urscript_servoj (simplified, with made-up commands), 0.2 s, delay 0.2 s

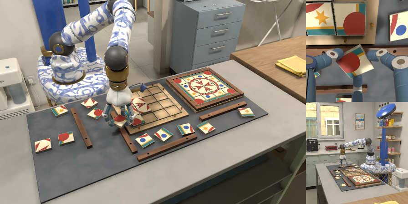R joints -62 56 -79 100 57 74 1, 516 100 68, 1 0 -100, 86 -51 1, 51, tips 0 -35 147, 24 14 146, -32 20 147. Torso joints 521. Base. Camera 1181 -119 680, -70 37 -61, 46 89 1
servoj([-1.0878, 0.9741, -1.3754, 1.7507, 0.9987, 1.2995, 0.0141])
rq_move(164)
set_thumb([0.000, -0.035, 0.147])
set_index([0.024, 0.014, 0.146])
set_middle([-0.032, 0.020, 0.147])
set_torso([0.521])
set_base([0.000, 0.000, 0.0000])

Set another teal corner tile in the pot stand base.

servoj([-1.4164, 0.9930, -1.4650, 1.8696, 1.0296, 1.3258, 0.3933])
rq_move(192)
set_thumb([0.000, -0.028, 0.146])
set_index([0.022, 0.013, 0.146])
set_middle([-0.024, 0.011, 0.145])
set_base([0.000, 0.000, 0.0001])
